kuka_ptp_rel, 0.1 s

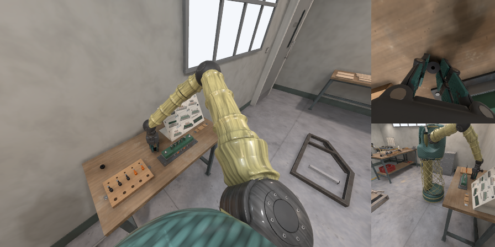R joints 110 37 32 100 -77 -44 -95, 727 -283 843, -1 1 -100, -59 -81 0, 28. Torso joints 749. Base. Camera 114 -57 1607, 57 -51 -64, -66 -75 0

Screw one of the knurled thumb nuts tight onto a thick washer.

PTP_REL {A1 0.04, A2 -0.01, A3 0.01, A4 0.03, A5 0.06, A6 -0.04, A7 -0.03}
GRIP(0.0)
